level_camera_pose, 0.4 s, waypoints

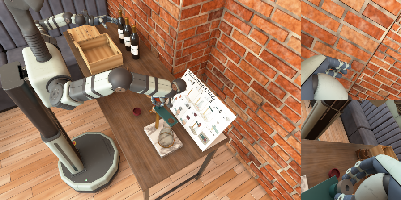R 48 842 649, 2 100 -1, -87 3 48, 20, tips 13 20 104, 20 53 105, 5 54 105, -8 35 47. L -243 691 1176, 81 18 -56, -57 2 -82, 81, tips 13 10 103, 18 -89 104, 3 -89 105, -11 -90 102. Base. Camera 1112, 1 78 63, 100 -1 0
R512710412502600499413503548020t500500500i500500500m500500500r500500500 L439673544581518444443502418081t500500500i500500500m500500500r500500500 B500500500

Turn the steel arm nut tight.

R513711412502600499480502598006t500509498i499494498m500494498
